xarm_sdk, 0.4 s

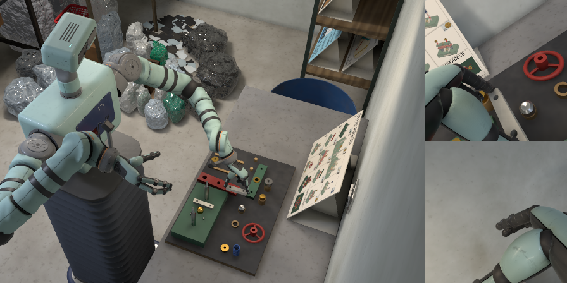R 464 -220 662, 65 71 -28, 71 -69 -9, 81, tips 13 -10 103, 18 89 104, 3 90 105. L 509 187 113, 2 -27 -96, -99 -13 1, 53, tips 13 5 104, 13 -84 106, 6 -37 53. Base. Camera 892 -830 1608, -29 60 -75, 90 44 1
right.set_servo_cartesian([463.8, -219.5, 661.8, -161.9, -72.6, 28.5])
right.set_gripper_position(850)
right.move_thumb(12.6, -10.3, 103.3)
right.move_index(17.8, 89.0, 104.3)
right.move_middle(3.4, 89.6, 105.3)
left.set_servo_cartesian([509.1, 186.9, 113.3, 179.4, -15.4, -82.5])
left.set_gripper_position(560)
left.move_thumb(12.5, 5.4, 104.5)
left.move_index(12.5, -83.5, 105.6)
left.move_middle(5.6, -37.1, 53.4)
base.move(0.0, 0.0, 0.0)

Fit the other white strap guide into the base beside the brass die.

right.set_servo_cartesian([463.8, -219.9, 661.8, -161.9, -72.7, 28.5])
left.set_servo_cartesian([474.9, 102.8, 108.2, 179.6, -15.3, -84.2])
left.set_gripper_position(405)
left.move_thumb(12.3, -8.6, 106.4)
left.move_index(12.6, -71.2, 107.6)
left.move_middle(5.5, -37.1, 53.2)
